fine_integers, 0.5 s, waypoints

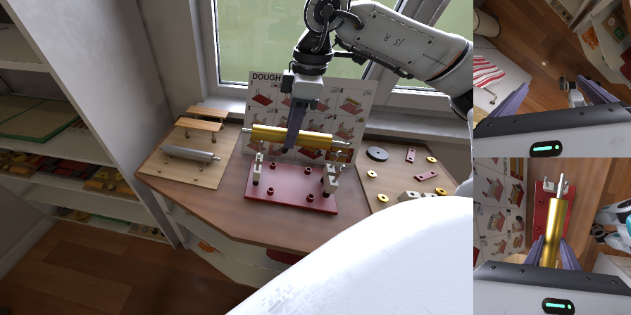R 389 -340 1070, 1 0 -100, -74 67 0, 39. L 360 340 1063, 0 0 -100, 13 -99 0, 128. Head -30 45. Camera 141 -41 1361, 61 -35 -71, -50 -87 0
38925,-34044,106952,-12645,28657,-15,3913,35995,33952,106331,31338,2037,-15,12800,-5218,7854

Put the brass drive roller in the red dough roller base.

37001,-37564,98757,-12806,28701,-4,0,35966,33986,106321,31350,2030,-8,12800,-5196,7852
